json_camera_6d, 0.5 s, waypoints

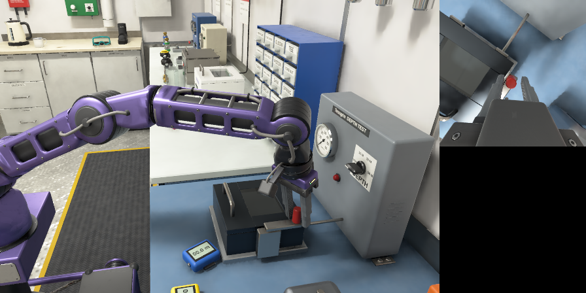R 166 148 699, 19 78 59, 65 35 -67, 32. Camera 567, 0 -89 -45
{"arm": {"position": [0.166, 0.148, 0.699], "rotation": [0.732, -0.518, 0.443, 0.653, 0.349, -0.672], "gripper": 0.032}}

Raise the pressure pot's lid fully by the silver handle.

{"arm": {"position": [0.137, 0.107, 0.682], "rotation": [0.554, -0.587, 0.590, 0.795, 0.163, -0.584], "gripper": 0.032}}
